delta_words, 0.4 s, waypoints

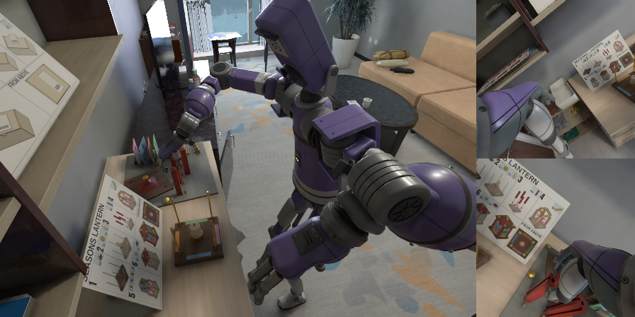R -314 716 823, 0 100 0, -96 0 -27, 37, tips 15 21 125, 24 73 125, 6 73 125, -10 40 66. L 67 430 210, 0 100 0, 97 0 23, 96, tips 15 12 123, 21 -106 124, 4 -106 125, -13 -107 122. Base. Camera 893, -3 63 77, 100 4 0

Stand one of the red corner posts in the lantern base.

R down 28 open 1t499499500i501501500m500500500r500500500 L right 0
